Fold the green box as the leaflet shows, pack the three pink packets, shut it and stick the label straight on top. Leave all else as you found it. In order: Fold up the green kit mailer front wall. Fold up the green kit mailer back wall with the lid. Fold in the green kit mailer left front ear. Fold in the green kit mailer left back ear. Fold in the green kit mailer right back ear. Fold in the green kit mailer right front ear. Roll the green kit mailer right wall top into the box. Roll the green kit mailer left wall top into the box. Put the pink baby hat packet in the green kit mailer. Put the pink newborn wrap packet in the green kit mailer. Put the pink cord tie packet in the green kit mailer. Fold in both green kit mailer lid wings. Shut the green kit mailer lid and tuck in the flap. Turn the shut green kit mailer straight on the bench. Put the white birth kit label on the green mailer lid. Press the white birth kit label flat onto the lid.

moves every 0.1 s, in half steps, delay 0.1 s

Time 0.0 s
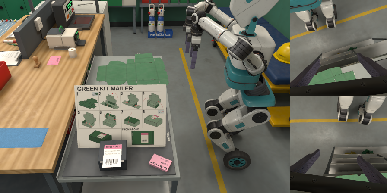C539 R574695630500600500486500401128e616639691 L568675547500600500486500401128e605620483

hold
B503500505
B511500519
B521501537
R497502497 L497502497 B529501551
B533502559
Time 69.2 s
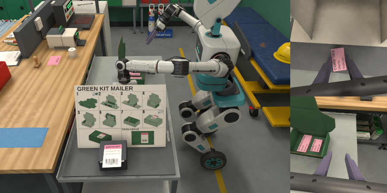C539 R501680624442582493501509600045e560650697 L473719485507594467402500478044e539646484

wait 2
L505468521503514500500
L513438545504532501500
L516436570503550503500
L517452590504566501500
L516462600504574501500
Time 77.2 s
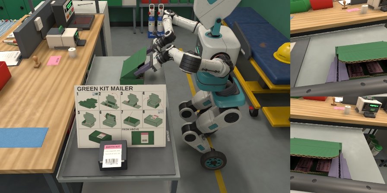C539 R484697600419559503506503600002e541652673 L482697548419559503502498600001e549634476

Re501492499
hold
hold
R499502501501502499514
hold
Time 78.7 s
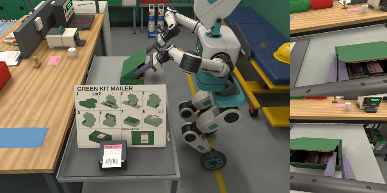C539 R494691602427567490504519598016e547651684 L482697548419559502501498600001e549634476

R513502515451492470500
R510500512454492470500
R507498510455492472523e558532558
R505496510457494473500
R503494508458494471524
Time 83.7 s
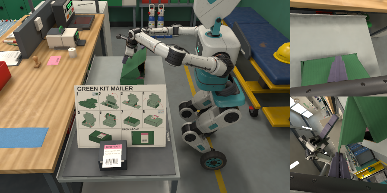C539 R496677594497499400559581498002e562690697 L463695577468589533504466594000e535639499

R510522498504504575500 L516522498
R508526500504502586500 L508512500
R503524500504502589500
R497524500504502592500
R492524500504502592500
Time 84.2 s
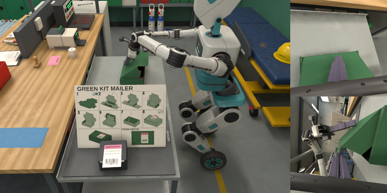C539 R498684593497500400493600500002e565697696 L465697577467588534504466594000e536640497

R487522502504502592500
R483520500504502592500
R480518501503502590500
R486512500502502562514
R501496499500502492500
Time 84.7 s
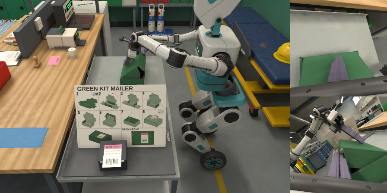C539 R494690594497500400420560503002e564707689 L465697577467588534504465594000e536640497

R513484498497502434500
R516478498495502412500
R513478512499500419512
R510482542507498446500
R507480556518498470484
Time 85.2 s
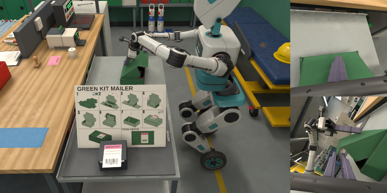C539 R497685598497503400472596504015e566699696 L465697577467588534504465594000e536640497

R504474537535496483500
R500470506548492490500
R500470483549490494500
R500478462540492496500
R497490434524496498500
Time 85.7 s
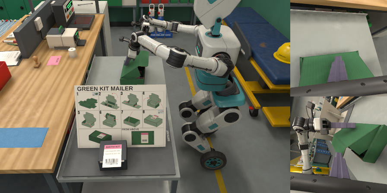C539 R498677598504540408480590538000e555679694 L465697577467588534504466594000e536640497

R495502412510498498500
R494506401503500500500
R495506415
R499502455
R498500490
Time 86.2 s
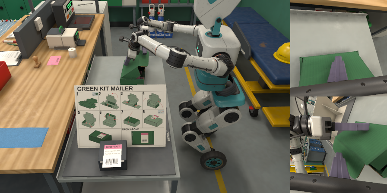C539 R497678577506545411480588543000e545677683 L465697577467588534504465594000e536640497

hold
R499502501
hold
hold
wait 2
R499514499
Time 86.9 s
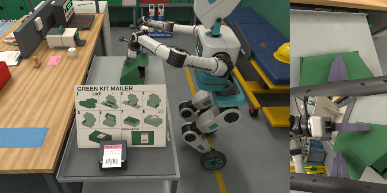C539 R497678577505544410480588542000e546677683 L465697577467588534504466594000e536640497

R500526497500500506500
R497524497501500525500 L501506499
R494514500503500547500 L501506496
R494516500502500559500e529506536
R497522500502500565500e534512537 L503508497
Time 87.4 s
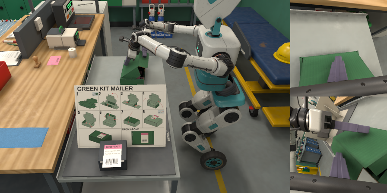C539 R496683576494545411459580543000e550680688 L465697577467588534504465594000e536640496

R496528502503502569500e538524536
R493530502503502572500 L503508497
R493536502504500578500 L504510498
R493538502505500585500 L504512498
R490538502505500588500 L504512498
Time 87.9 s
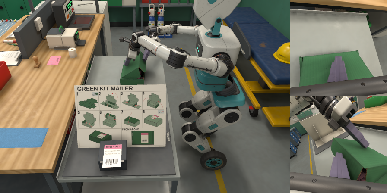C539 R496691576465532412417533545000e561689697 L466698577467588534504465594000e536640496

R487538502504500583500 L504514498
R493534502503502558500 L506514500
R499528501501502531500 L507514498
R499526501502500513500 L504512498
R504520504 L504512498
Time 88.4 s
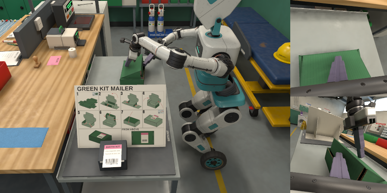C539 R496699576453511412412484545000e568697699 L467699577466588534504466594000e536641495

R526494513
R545468526 L504510498
R546450541 L504512498
R534446549 L504516498
R519466532 L504520498
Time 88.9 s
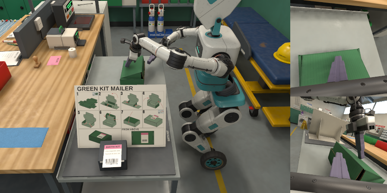C539 R505692584453511413412483545000e578690707 L467700577466588534504465594000e536641495

R506490508 L504522498
L504526498
L503522500
L501522499
L501520499
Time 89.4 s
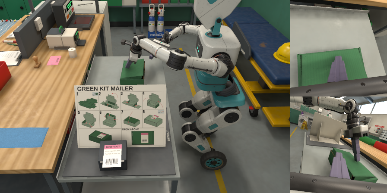C539 R507689586453511412412483545000e579689708 L468702577466588534504465594000e536642495

L501518499
hold
hold
hold
L500488500
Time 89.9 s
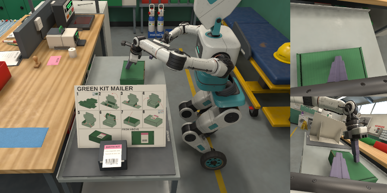C539 R507689586453511412412483545000e579689708 L468704577467588534504465594000e536642494

L501470499497500497540
L514474497487496485540
L528492494474490472540
L532502495469488468540
L534504493471488467540
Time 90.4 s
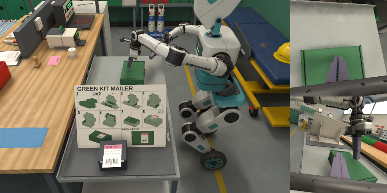C539 R506690586453511413412483545000e579689708 L472699576479596520495478597025e534638507

R500500500 L531510493474490470540
L528516496475492474540
L517520497484494485540
L504524498496498496533
L500528497
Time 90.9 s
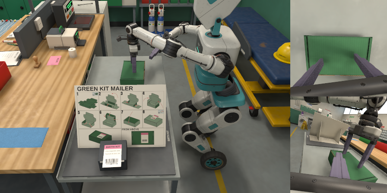C539 R506690586453511412412483545000e579689708 L478703575500600500485500599125e532641522

L500526500
L500518500
L500516500499504499500
L499516501499524499500
L497516503499548499500
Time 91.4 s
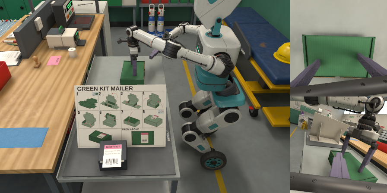C539 R507689586453511412412483545000e579689708 L478706575499600501488499599127e532641521

L497516506499558499500
L499516504497560497500
L499516504497562497500
L497516503497562497500
L497516503497562497500
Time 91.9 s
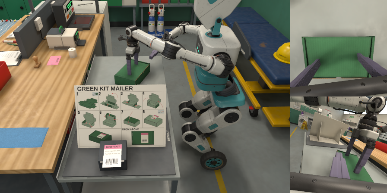C539 R507689586453511412412483545000e579689708 L477706576499600501539500592127e531644523

L497516503499562499500
L499516504499562499500
L497516503497562500500
L497516503497562500500e497502511
L496516502496562499500
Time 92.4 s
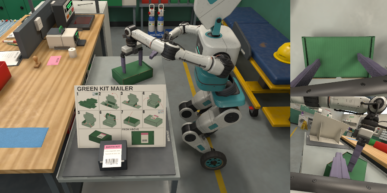C539 R507689586453511412412483545000e579689708 L476706577499600501581500558127e531645525

L497516503497562500500
L497516503497562500500
L496516502497562500500
L496516504497562500500
L494516503497562500500
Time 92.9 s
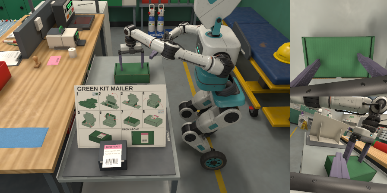C539 R507689586453511412412483545000e579689708 L475706578500600501600500508127e531646528

L494516503497562500500
L496516504499562501500
L496516504499562501500
L494516503499562501500
L494516503499562501500
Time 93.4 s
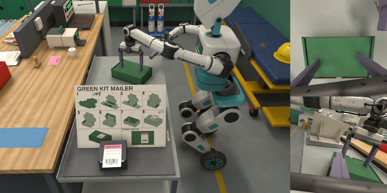C539 R507689586453511412412483545000e579689708 L474706579501600501589500455127e530648530

L493516504499562501500
L493516504499558501500
L494516503499538501500
hold
hold
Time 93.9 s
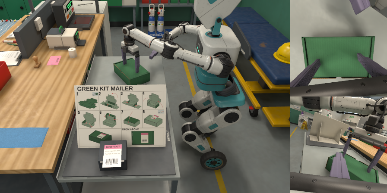C539 R507689586453511412412483545000e579689708 L473706580501600500563500422127e531648533

L504478496499498501500
L512444490500490500460
L526436478503472500460
L540458463504454498460
L552476450507440496460
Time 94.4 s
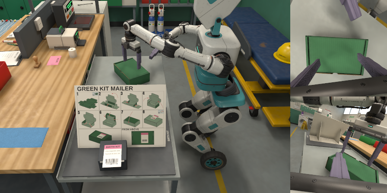C539 R507689586453511412412483545000e579689708 L478696576501600501575500434113e532642522

L563486442510432495460e516476375
L570490432514428494460e531480359
R494502497503500497528 L574488421520428494460
R475508482522494485500 L574488416525430494474
R458508466542486471540e398464453 L571490413528434494500
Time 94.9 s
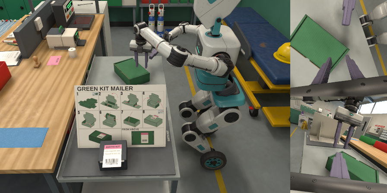C539 R505690585454516413412484544000e574688706 L496692558499599515600502493032e542638483

R458502460550484465540 L567490409531438493500
R465496461554486466540 L564490406532440495500
R469488466557492466522 L560490405535442495500
R475480471554496469500 L555490404537446496500
R487484485533500482500 L552492401535448498500
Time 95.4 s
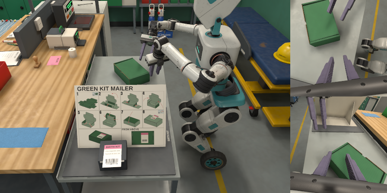C539 R495688575478567429404498527047e543667681 L514689532486590542587491549032e576653448

L549492398535450498500
L545490397535452498500
R499502501500500500500 L541492393535452498500e643590497
L536494389535452498500e625586516
R500500500 L534494389535454498500e610580529
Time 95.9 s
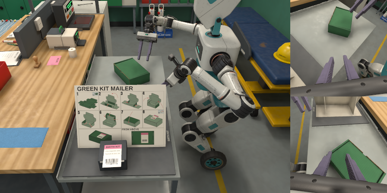C539 R494687574482575436404500527047e541665677 L527686503462572558555467577032e617678443

L531494386532454498500
L528494383531454499500
L524492382530452498500e560540535
L522492381527452498500e548532531
L518494379525454499500e536522526
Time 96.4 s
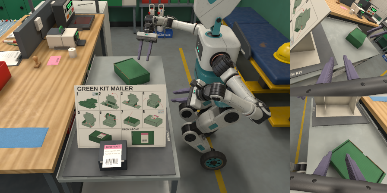C539 R494687574482574436404500527047e541665678 L535684471436554555519442579032e638692453

L515494379524454498500e526512519
L511492381521454498500e520506514
L508492381518454498500e517496508
L505494378516452498500e513490504
L504492380513452498500e507486498
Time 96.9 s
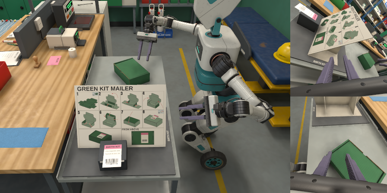C539 R494687574482574436404500527047e541665678 L539682437417545533485425565032e643692456

L501492380511454497500e503482494
L498492380508454497500e497474489
L497492378505452494500e493472487
L495490380503452494500e485472483
L491490381500454494500
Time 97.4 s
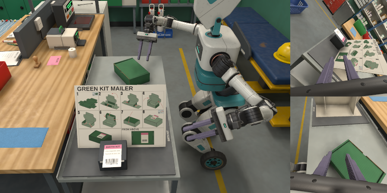C539 R494687574482574436404500527047e541665678 L539680404412547498458421544032e642686453

L488490379498454493500
L488490379494454492500e468458475
L487490389494458492500e461464477
L490492432496474496500
L494498478496490499500
